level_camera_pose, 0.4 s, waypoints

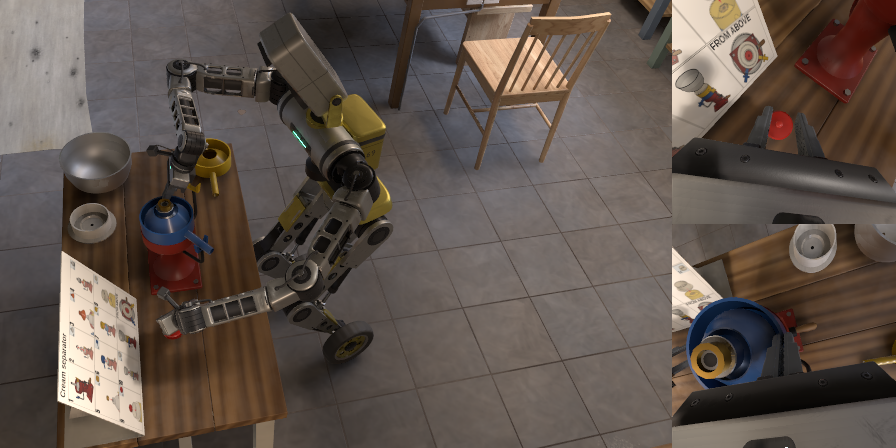R -353 1394 1269, -39 92 -9, -18 2 98, 3. L -309 1555 971, -42 76 50, 77 0 64, 32. Base. Camera 1643, 7 76 65, 100 -9 0
R412849567461592491482502598003 L423889493458576550577500564032 B500500500

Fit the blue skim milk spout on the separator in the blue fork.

R411849567461592491481502598013
